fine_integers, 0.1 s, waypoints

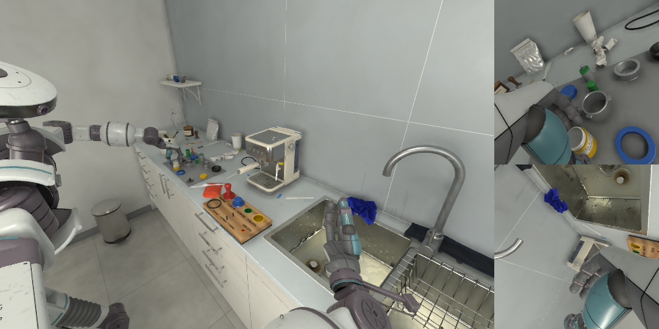R 682 -590 325, 52 49 70, 47 53 -71, 36, tips 21 30 153, 34 86 155, 9 86 155. L 673 568 54, 0 0 -100, -94 -34 0, 50, tips 22 -23 153, 34 -93 155, 9 -93 155. Base. Camera 217 -811 696, 55 71 -45, 77 -63 -5
68195,-58986,32466,-7306,3462,-7134,3599,2144,2967,15329,3372,8570,15465,895,8643,15478,67342,56768,5442,-25715,18017,57,4960,2164,-2298,15317,3397,-9320,15474,908,-9277,15465,0,0,0

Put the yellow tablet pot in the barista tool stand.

68210,-58976,32446,-7356,3497,-7051,3672,2126,2962,15328,3375,8568,15468,899,8726,15509,67345,56769,4942,-25702,18015,42,3654,2165,-2787,15318,3395,-8418,15472,906,-8476,15464,-35,49,5
